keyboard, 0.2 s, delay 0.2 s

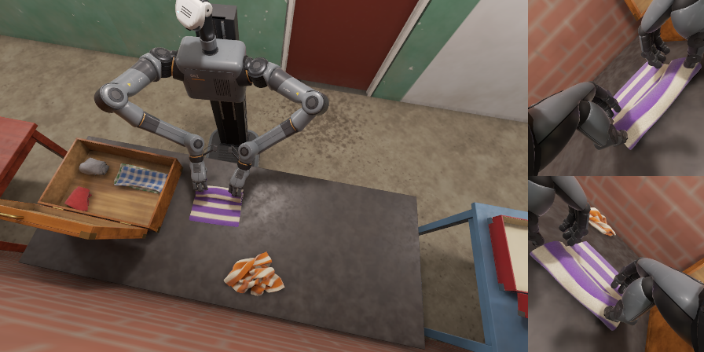R -264 1155 448, 0 99 -13, 7 -13 -99, 36, tips 17 20 124, 26 73 125, 6 73 125, -15 73 121. L -105 1156 426, -3 99 -13, 37 13 92, 36, tips 17 -21 123, 26 -73 124, 6 -73 125, -15 -73 121. Base. Camera 1999, 2 92 39, 100 -3 0

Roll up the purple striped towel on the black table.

R> d2 f13 w1 k5 l1 x1 L> f13 w6 k5 j2 x1
